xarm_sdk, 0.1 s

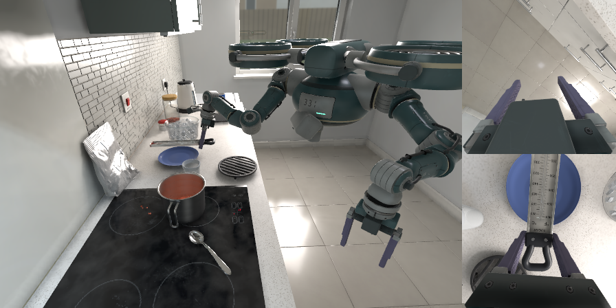R 281 -467 79, 19 -18 -97, -71 -71 0, 53. L 397 295 63, 0 0 -100, 0 -100 0, 80. Camera 907 330 565, -63 -61 -48, -68 73 -2
right.set_servo_cartesian([281.3, -467.2, 79.1, -179.7, -15.1, -45.0])
right.set_gripper_position(560)
left.set_servo_cartesian([397.3, 295.2, 62.6, -180.0, 0.0, 0.0])
left.set_gripper_position(850)

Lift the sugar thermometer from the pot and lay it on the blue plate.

right.set_servo_cartesian([280.8, -467.0, 57.7, -179.7, -15.1, -44.9])
right.set_gripper_position(461)
